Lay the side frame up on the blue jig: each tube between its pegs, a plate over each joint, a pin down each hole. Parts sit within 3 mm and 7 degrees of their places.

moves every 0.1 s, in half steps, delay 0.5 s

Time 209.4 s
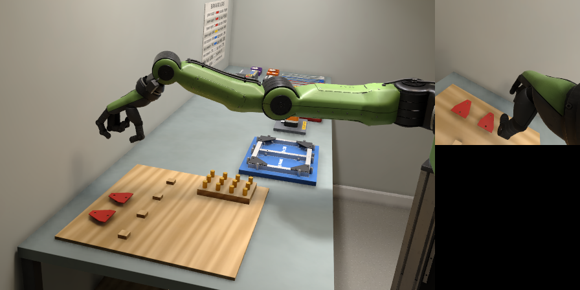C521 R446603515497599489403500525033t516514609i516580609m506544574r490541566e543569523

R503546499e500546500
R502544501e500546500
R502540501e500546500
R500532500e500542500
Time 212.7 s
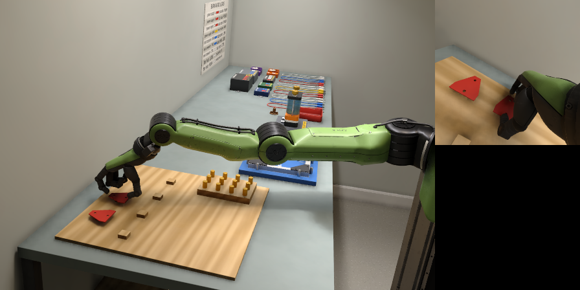C521 R445640513497599490403500526033t516514609i516580609m506544574r490541566e543599521

R502500501t500503499i500497499m500500499
Rt500504499i500496499m500500497r500500497
hold
Rm500500497r500500497
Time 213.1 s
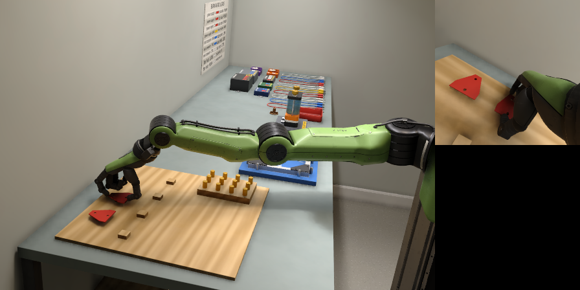C521 R445642513497599490403500526033t516514609i516580609m506544574r490541566e543599521

Rm500500497r500500497
Rm500500497
Rm500500497r500500497
hold
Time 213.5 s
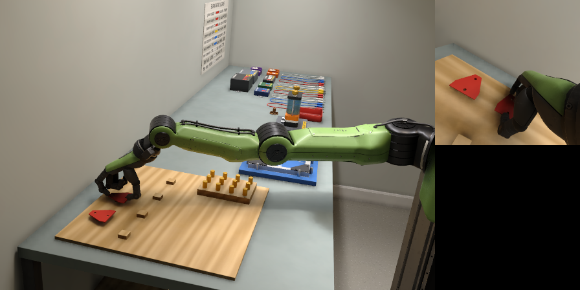C521 R445642513497599490403500526030t516516608i516578608m506544572r490541564e543599521

R500490500m500500497r500501498
R500480500
R502468501
R503462499499500502500
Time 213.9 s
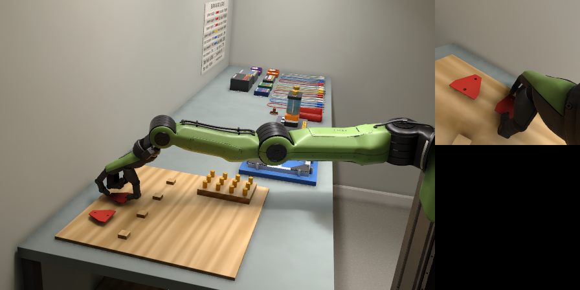C521 R445642513497599490403500526030t516516608i516578608m506544569r490541561e543599521

R503458499498500504500
R500458500
R500472500
hold
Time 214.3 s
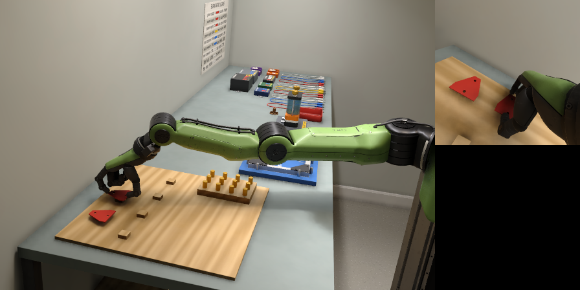C521 R445639513497599490403500526030t516516608i516578608m506544566r490542558e543599521

hold
R500500500
hold
B497500500
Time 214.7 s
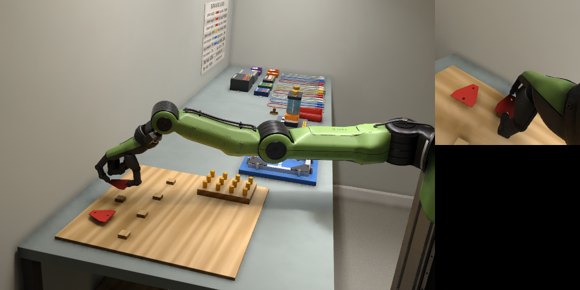C521 R445631513495599489403498526030t516516608i516578608m506544565r490542558e543598522

B491500501
B483500502
B476500502
B469500502
B463500503
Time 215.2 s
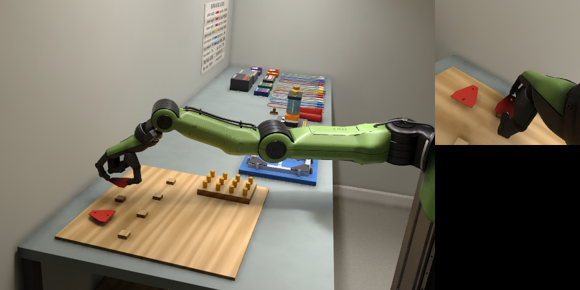C521 R445630513495599489403498526030t516516608i516578608m506544565r490542558e543598522

B457500504
B452500505
B446500505
B441500506
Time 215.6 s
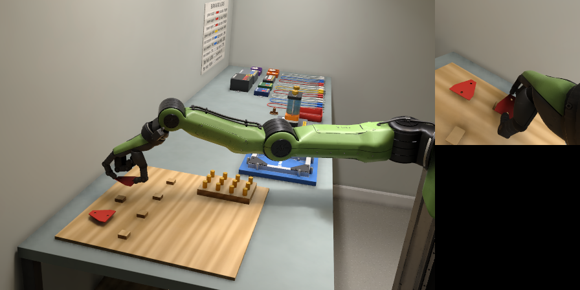C521 R450631517495599489403498525030t516516608i516578608m506544565r490542558e547598526

B437500507
B434500508
B430499509
B428499509
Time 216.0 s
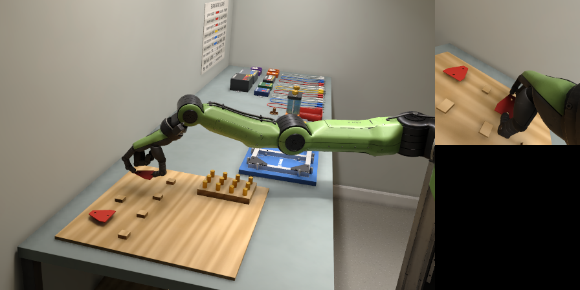C521 R461631529495599489403498524030t516516608i516578608m506544565r490542558e557598538

B426499508
B425500506
B423500508
B424499509
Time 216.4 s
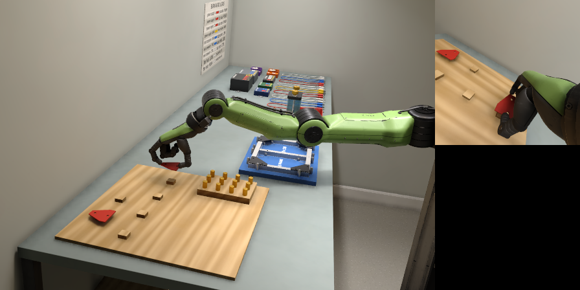C521 R478631545495599489402498522030t516516608i516578608m506544565r490542558e573598556

B425499510
B426499507
B428500506
B431500507
